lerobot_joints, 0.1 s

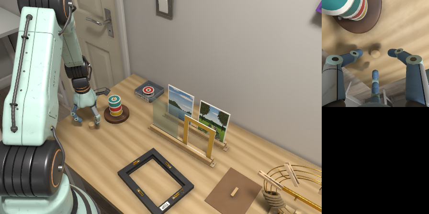R joints -56 41 111 -15 25 -153, 236 387 61, 0 -1 -100, -75 -66 0, 67, tips 0 -42 146, 36 21 147, -36 21 146. Torso joints 286. Base. Camera 12 -429 841, 43 60 -67, 81 -59 -1
{"j1.pos": -55.8, "j2.pos": 40.6, "j3.pos": 111.1, "j4.pos": -14.7, "j5.pos": 25.3, "j6.pos": -152.5, "grip.pos": 47, "thumb_x.pos": 0.0, "thumb_y.pos": -41.9, "thumb_z.pos": 146.4, "index_x.pos": 36.1, "index_y.pos": 20.6, "index_z.pos": 146.6, "middle_x.pos": -36.1, "middle_y.pos": 20.7, "middle_z.pos": 146.3, "t1.pos": 285.7, "forward.pos": 0.0, "left.pos": 0.0, "turn_left.pos": 0.0}

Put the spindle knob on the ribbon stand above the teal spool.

{"j1.pos": -55.9, "j2.pos": 41.0, "j3.pos": 111.1, "j4.pos": -14.8, "j5.pos": 24.9, "j6.pos": -152.6, "grip.pos": 48, "thumb_x.pos": 0.0, "thumb_y.pos": -42.4, "thumb_z.pos": 146.4, "index_x.pos": 36.3, "index_y.pos": 20.6, "index_z.pos": 146.6, "middle_x.pos": -36.3, "middle_y.pos": 20.9, "middle_z.pos": 146.4, "t1.pos": 285.7, "forward.pos": -0.1, "left.pos": 0.1, "turn_left.pos": 0.0}
